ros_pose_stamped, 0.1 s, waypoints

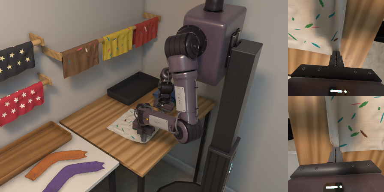R 286 -86 837, 3 9 -100, 100 4 3, 1. L 276 126 838, 3 -9 -100, -100 -4 -2, 2. Base. Camera -287 1061 1822, 44 -72 -54, -84 -53 3
right_pose: {position: {x: 0.2859, y: -0.0864, z: 0.8373}, orientation: {x: -0.693, y: -0.719, z: -0.040, w: 0.020}}
right_gripper: {position: 0.0012}
left_pose: {position: {x: 0.2756, y: 0.1263, z: 0.8377}, orientation: {x: 0.722, y: -0.691, z: 0.040, w: 0.022}}
left_gripper: {position: 0.0015}
base: {forward: 0.0000, left: 0.0000, turn_left: 0.000}

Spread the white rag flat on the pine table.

right_pose: {position: {x: 0.2777, y: -0.0866, z: 0.8249}, orientation: {x: -0.694, y: -0.719, z: -0.033, w: 0.030}}
right_gripper: {position: 0.0000}
left_pose: {position: {x: 0.2683, y: 0.1251, z: 0.8254}, orientation: {x: 0.722, y: -0.690, z: 0.029, w: 0.032}}
left_gripper: {position: 0.0000}
base: {forward: 0.0000, left: 0.0001, turn_left: 0.001}
